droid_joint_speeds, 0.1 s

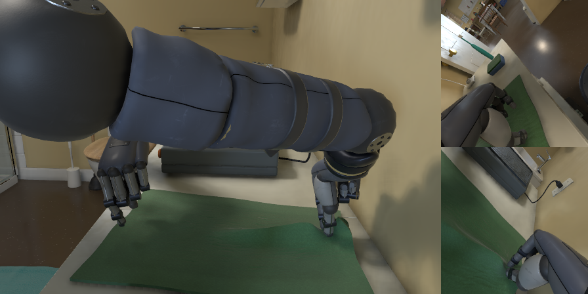R joints 15 63 -20 72 99 -53 -66, 510 -502 38, 9 -4 -99, 74 68 4, 0, tips 14 34 124, 17 48 125, 6 45 63, -10 43 56, -22 42 51. L joints 56 -13 -92 75 82 -57 -60, 289 -262 44, 11 -13 -99, 73 68 -1, 27, tips 15 -18 124, 15 -76 125, 6 -43 74, -10 -40 66, -21 -39 60. Torso joints 723. Camera 53 -752 314, 64 71 -29, 74 -67 1

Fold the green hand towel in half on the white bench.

[0.01, 0.00, 0.00, -0.01, -0.01, 0.00, 0.00, 0.99, 0.000, 0.000, 0.000, 0.000, 0.000, 0.000, 0.000, 0.000, 0.000, 0.000, 0.000, 0.000, 0.000, 0.000, 0.000, -0.14, 0.01, 0.05, -0.29, 0.12, 0.06, -0.38, 0.72, 0.000, 0.000, 0.000, 0.000, 0.000, 0.000, 0.000, 0.000, 0.000, 0.000, 0.000, 0.000, 0.000, 0.000, 0.000, 0.000]
